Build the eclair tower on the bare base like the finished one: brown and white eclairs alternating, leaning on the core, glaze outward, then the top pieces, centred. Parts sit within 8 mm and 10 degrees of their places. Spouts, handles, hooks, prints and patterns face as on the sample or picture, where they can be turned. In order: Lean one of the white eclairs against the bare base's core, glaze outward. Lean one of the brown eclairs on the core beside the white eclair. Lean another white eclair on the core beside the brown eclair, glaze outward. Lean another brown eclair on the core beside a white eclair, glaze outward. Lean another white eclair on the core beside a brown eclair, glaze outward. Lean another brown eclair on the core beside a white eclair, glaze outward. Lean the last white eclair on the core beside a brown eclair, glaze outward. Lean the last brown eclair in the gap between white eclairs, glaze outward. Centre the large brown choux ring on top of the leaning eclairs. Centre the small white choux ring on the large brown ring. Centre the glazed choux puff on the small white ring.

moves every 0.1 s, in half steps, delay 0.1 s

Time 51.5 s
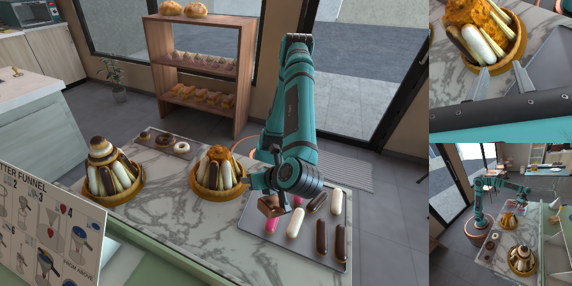C539 R533641376461571559591519536042

R626504487411548524500
R627508489410550519500
R628512490410550514500
R628516490410552507500
R626518491409552502500
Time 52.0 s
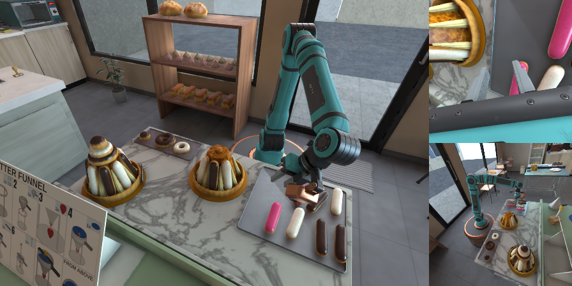C539 R558642373460589523589543488042

R624524492410554497500
R623530493410552491500
R617542493418548488500
R607556496431540485500
R587562498450528487500
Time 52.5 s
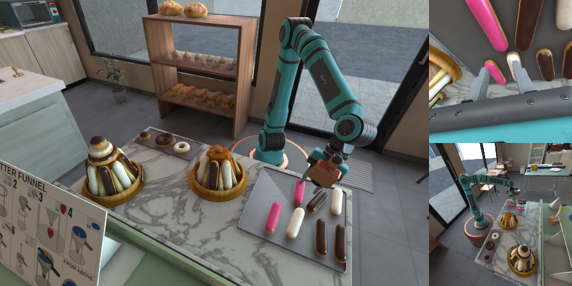C539 R582647371461590482575520437042

R555558500469516491500
R530542501
hold
R503508503
R500502503499500499500
